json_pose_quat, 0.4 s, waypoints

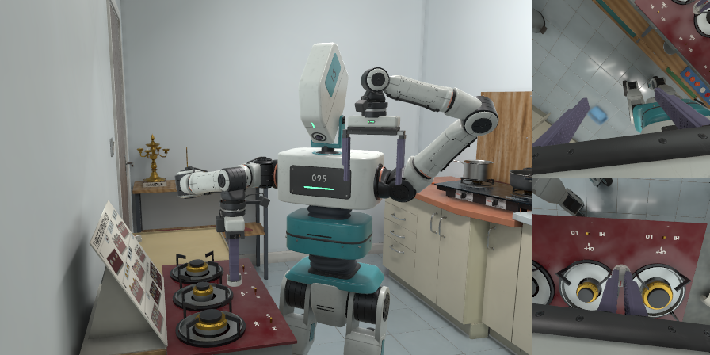R 494 -112 165, -1 0 -100, 83 56 -1, 11. L 287 200 416, 0 1 -100, 0 -100 -1, 128. Base. Camera 1514 491 638, -88 -44 -18, -44 90 -1
{"right": {"position": [0.494, -0.112, 0.165], "rotation": [0.002, -0.467, -0.884, 0.004], "gripper": 0.011}, "left": {"position": [0.287, 0.200, 0.416], "rotation": [0.004, -1.000, -0.001, -0.002], "gripper": 0.128}, "base": [0.000, 0.000, 0.000]}

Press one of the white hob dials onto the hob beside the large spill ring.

{"right": {"position": [0.533, -0.013, 0.139], "rotation": [0.000, -0.429, -0.903, 0.000], "gripper": 0.000}, "left": {"position": [0.286, 0.200, 0.416], "rotation": [0.003, -1.000, -0.001, -0.002]}}
